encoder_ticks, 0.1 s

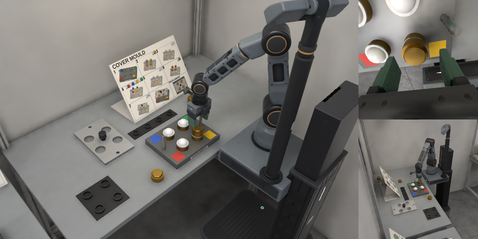R joints -35 5 133 0 41 36, 319 181 1004, 1 1 -100, -2 -100 -1, 66. Torso joints 544. Base. Camera -421 1027 1967, 54 -53 -65, -70 -72 1
1651,2101,3564,2047,2519,2458,66,544,0,0,2048

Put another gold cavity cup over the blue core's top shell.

1737,2090,3518,2048,2576,2370,66,544,0,0,2048
